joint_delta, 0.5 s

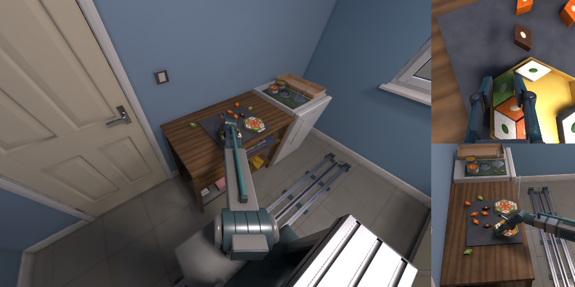R joints 34 83 53 55 10 -44 163, 651 -366 881, 58 -24 -78, -37 -93 0, 35. Torso joints 641. Base. Camera 20 126 1629, 55 -37 -75, -56 -83 0

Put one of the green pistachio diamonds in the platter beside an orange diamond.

R501488501501503511496499 B500500500
